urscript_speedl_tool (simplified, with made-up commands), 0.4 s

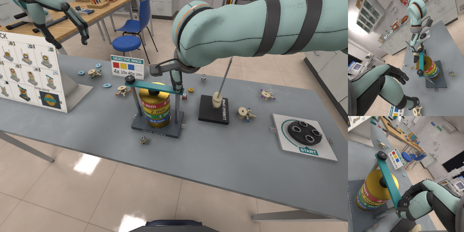R 8 265 324, 0 100 0, -21 0 98, 23, tips 13 23 104, 18 58 105, 3 60 105. L -253 145 346, 0 100 -1, -90 0 -43, 45, tips 13 -10 104, 18 -68 105, 3 -67 105. Base. Head 0 36. Camera 478, 0 79 62, 100 0 0

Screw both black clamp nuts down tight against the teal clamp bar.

right: speedl(in_tool([-0.002, 0.002, 0.000, -0.01, 0.00, 0.24]), a=5)
right: rq_move(231)
right: set_thumb([0.001, 0.013, -0.008])
right: set_index([0.000, -0.010, -0.004])
right: set_middle([0.000, -0.006, -0.001])
left: speedl(in_tool([0.000, 0.000, 0.000, 0.00, 0.00, 0.00]), a=5)
left: rq_move(113)
left: set_thumb([0.000, 0.000, 0.000])
left: set_index([0.000, 0.000, 0.000])
left: set_middle([0.000, 0.000, 0.000])
set_base([0.000, 0.000, 0.000])
set_head([0.00, 0.00])
